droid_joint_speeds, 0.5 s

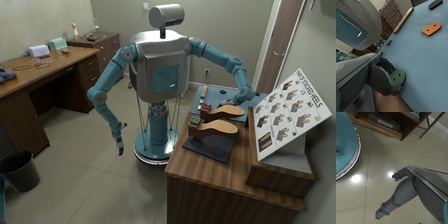R joints 31 51 -116 77 -15 -32 113, 107 -384 426, -49 -14 -86, 86 4 -50, 96, tips 15 -12 123, 21 106 124, 4 106 125. L joints 82 40 -87 68 109 -97 -127, 477 277 763, 0 0 -100, 89 45 0, 45, tips 15 -17 124, 24 -77 125, 7 -77 125. Torso joints 220. Base. Camera 1255 -525 1476, -75 37 -55, 44 90 1

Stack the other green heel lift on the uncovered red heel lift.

[0.00, 0.00, 0.00, 0.00, 0.00, 0.00, 0.00, 0.00, 0.000, 0.000, 0.000, 0.000, 0.000, 0.000, 0.000, 0.000, 0.000, 0.08, 0.06, 0.07, 0.13, 0.06, -0.07, 0.17, 0.69, 0.000, 0.000, 0.000, 0.000, 0.000, 0.000, 0.000, 0.000, 0.000, 0.000, 0.000, 0.000, 0.000]
